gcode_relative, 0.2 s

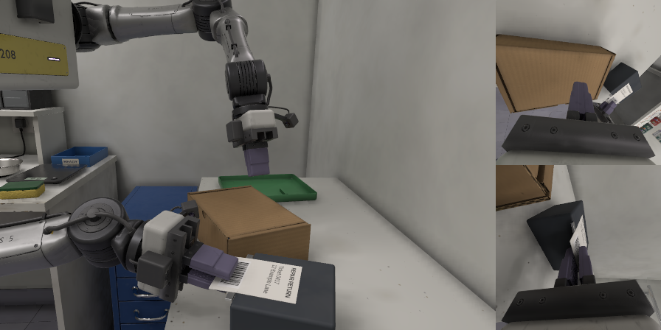R 551 -291 855, 98 -13 -17, 17 -2 99, 7. L 569 -54 928, 20 -27 -94, 50 -80 33, 0. Base. Camera 621 -644 1084, -12 96 -24, 99 13 3

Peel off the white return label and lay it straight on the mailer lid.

T1 G91 G1 X0.0 Y0.0 Z-0.1 A0.0 B0.0 C0.0 S4.4
T2 G91 G1 X0.0 Y0.0 Z0.0 A0.0 B0.0 C0.0 S0.5
